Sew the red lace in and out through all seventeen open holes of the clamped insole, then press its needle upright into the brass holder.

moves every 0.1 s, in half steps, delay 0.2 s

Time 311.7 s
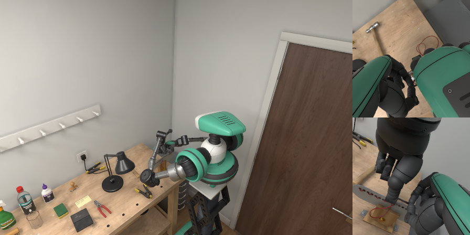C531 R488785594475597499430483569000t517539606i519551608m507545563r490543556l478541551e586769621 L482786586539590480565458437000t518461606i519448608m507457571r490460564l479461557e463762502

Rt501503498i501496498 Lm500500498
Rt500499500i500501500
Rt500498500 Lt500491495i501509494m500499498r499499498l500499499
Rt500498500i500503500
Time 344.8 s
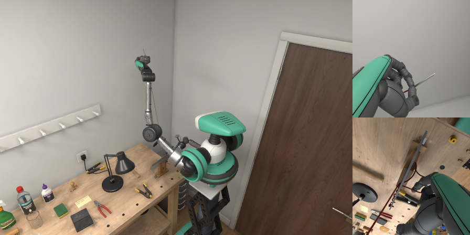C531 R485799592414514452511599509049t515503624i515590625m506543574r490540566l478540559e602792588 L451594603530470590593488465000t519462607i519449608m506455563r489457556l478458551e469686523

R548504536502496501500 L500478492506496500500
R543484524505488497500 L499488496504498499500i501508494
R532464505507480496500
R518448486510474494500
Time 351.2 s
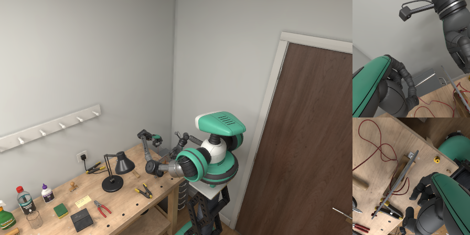C531 R491802596425534444524594526006t517532607i518563608m507543574r490540566l479539559e600789597 L471793617517599504430515430000t518462607i519449608m506455563r489457556l478458551e470760523

R487508511 L508546500500504508500t499492495i502508495
R492504506 L502530499501502504500
R495500503 L503518497
L502508499500500500500
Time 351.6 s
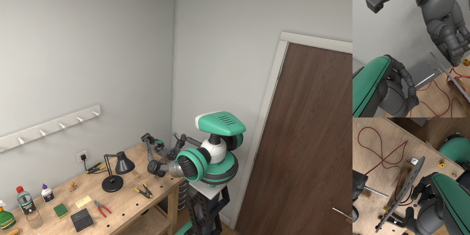C531 R488806598424537447526593526006t517532607i518563608m507543574r490540566l479539559e597788597 L473804617508600503425508434000t518462607i519449608m506455563r489457556l478458551e472761524

hold
hold
hold
hold
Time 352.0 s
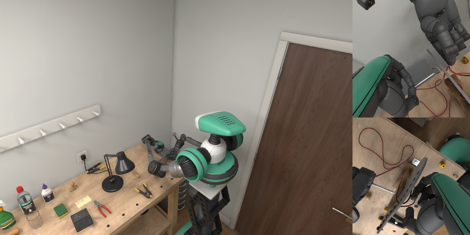C531 R487806598424537447526593527006t517532607i518563608m507543574r490540566l479539559e596788598 L473807617508600503425508435000t518462607i519449608m506455563r489457556l478458551e473762524

hold
hold
L500498500
hold
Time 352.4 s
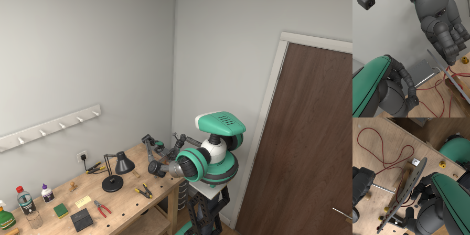C531 R487806599424537447526593527006t517532607i518563608m507543574r490540566l479539559e597788598 L473806617508600503425508435000t518462607i519449608m506455563r489457556l478458551e473762524

hold
hold
hold
hold
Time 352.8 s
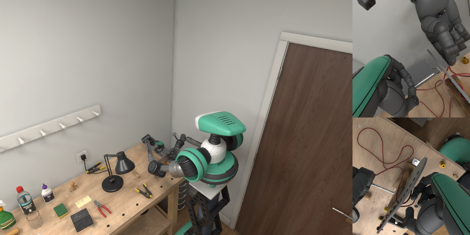C531 R487806599424537447526593527006t517532607i518563608m507543574r490540566l479539559e597788598 L473806617508600503425508435000t518462607i519449608m506455563r489457556l478458551e473762524

L501500498499500498500
L501500498497502497500
R502498499 L503498497495504495500
L506498493492506492500
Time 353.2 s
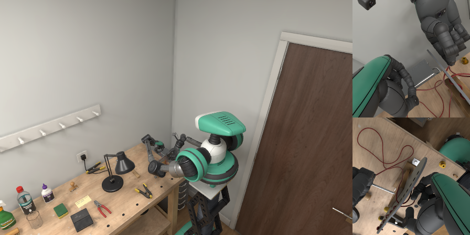C531 R487806598424537447526593527006t517532607i518563608m507543574r490540566l479539559e597788598 L473806617509600502425508435000t518462607i519449608m506455563r489457556l478458551e473762524

L508500492492504492500
L509500490493504494500
L511500489
L512500487
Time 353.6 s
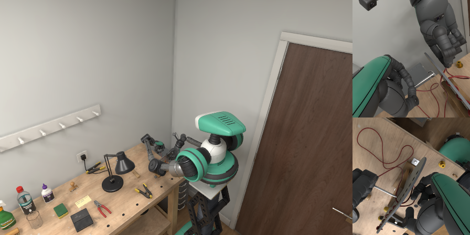C531 R487806598424537447526593527006t517532607i518563608m507543574r490540566l479539559e597788597 L474806616514599497423509437000t518462607i519449608m506455563r489457556l478458551e474761526

L514500485
L517500482
L520500480
L521500477
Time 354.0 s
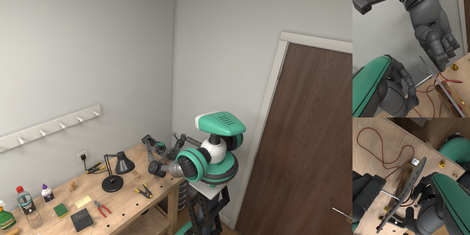C531 R487806598424537447526593527006t517532607i518563608m507543574r490540566l479539559e597788598 L477806613514599496423509437000t518462607i519449608m506455563r489457556l478458551e473762524

L520498479
L517500482
L511500489
L508500494
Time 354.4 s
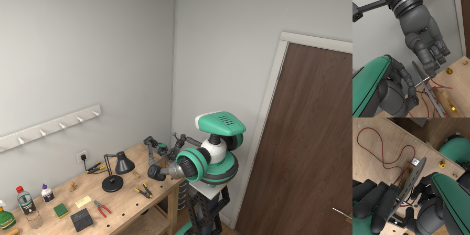C531 R487806598424537447526593527006t517532607i518563608m507543574r490540566l479539559e597788598 L482806608514599496423509437000t518462607i519449608m506455563r489457556l478458551e473767517

hold
L500500500t498492495
hold
hold
hold
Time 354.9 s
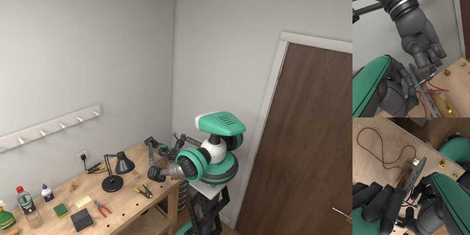C531 R487806598424537447526593527006t517532607i518563608m507543574r490540566l479539559e597788598 L483806607514599496423509437000t518462607i519449608m506455563r489457556l478458551e473767516

Rt500501500
Rt500505499i500495500
hold
Ri500495500
Rt500501500i501495500
Rt500501500i501495500
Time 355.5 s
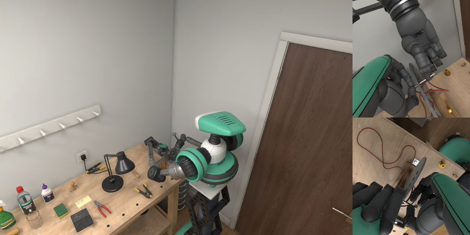C531 R487806598424537447526593527000t518536606i518558608m507543574r490540566l479539559e597788598 L483806607514599496423509437000t518462607i519449608m506455563r489457556l478458551e473767516

Ri501495500
Rt500502500
Rt500503500
Rt500502499i500497498r500500499
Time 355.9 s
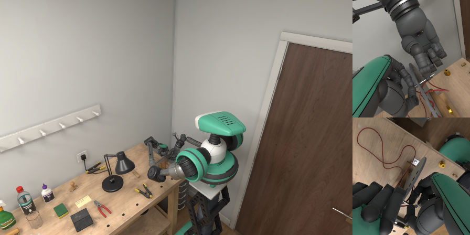C531 R487806598424537447526593527000t517537606i519553608m507543574r490540566l479539559e597788598 L483806607514599496423509437000t518462607i519449608m506455563r489457556l478458551e473767516

Rt500502498i500496497m500500498r500500498l500501499
Rt501503498i501495497m500500497r500500497l500501498
Rt501504498
Rt501505498i501495497m500500498r500501498l500500498 Lt498492495
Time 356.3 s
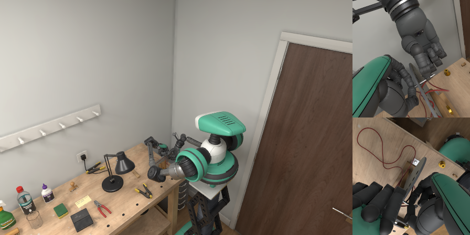C531 R487806598424537447526593527000t517538606i519552608m507543573r490540564l479539558e597788598 L483806607514599496423509437000t518462607i519449608m506455563r489457556l478458551e473767516

Ri501494497m500500498r500501498 Lt500496498i501504498
Rt500506497m500500498 Lt501500500i500500499
Rt500507497i501493496m500500498r500500498l500500499 Lt501501500i500499500
Lt501502500i500498500
